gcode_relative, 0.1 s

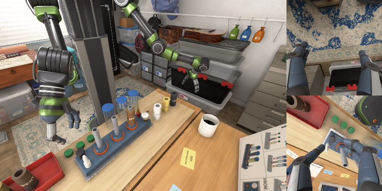R 630 -307 1020, 0 -1 -100, -76 65 -1, 47, tips 0 -33 145, 12 31 146, -12 32 147. L 442 593 790, 0 0 -100, -100 0 0, 126, tips 0 75 145, 12 -74 147, -12 -74 147. Base. Camera 1014 -248 1383, -68 44 -59, 55 84 -1

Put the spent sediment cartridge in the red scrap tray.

T1 G91 G1 X-1.0 Y21.6 Z4.9 A0.0 B0.0 C0.0 S46.8
